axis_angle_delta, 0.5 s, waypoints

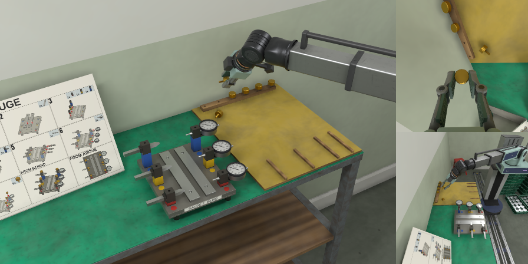R 458 -769 169, 4 -64 -77, 36 73 -58, 25. Base. Camera 1103 341 926, -35 -72 -60, -89 45 -3

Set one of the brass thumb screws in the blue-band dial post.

position: 13.3 9.8 1.0; rotation: 0.11 0.80 0.59 70.0; gripper: 0.0
base: 0.0 0.0 0.0
